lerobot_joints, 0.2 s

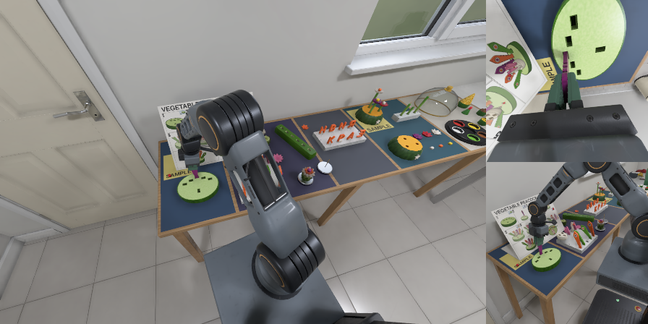R joints -14 36 99 11 42 104, 527 141 873, 2 14 -99, -99 15 0, 7. Torso joints 474. Base. Head -24 52. Camera 9 136 1496, 57 -25 -78, -40 -92 0
{"j1.pos": -13.9, "j2.pos": 35.8, "j3.pos": 99.1, "j4.pos": 11.2, "j5.pos": 42.3, "j6.pos": 104.4, "grip.pos": 8, "t1.pos": 474.3, "forward.pos": 0.0, "left.pos": 0.0, "turn_left.pos": 0.0, "pan.pos": -23.5, "tilt.pos": 51.6}

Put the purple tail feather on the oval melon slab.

{"j1.pos": -13.9, "j2.pos": 35.8, "j3.pos": 99.1, "j4.pos": 11.2, "j5.pos": 42.3, "j6.pos": 104.4, "grip.pos": 18, "t1.pos": 474.3, "forward.pos": 0.1, "left.pos": 0.0, "turn_left.pos": 0.0, "pan.pos": -23.4, "tilt.pos": 51.5}
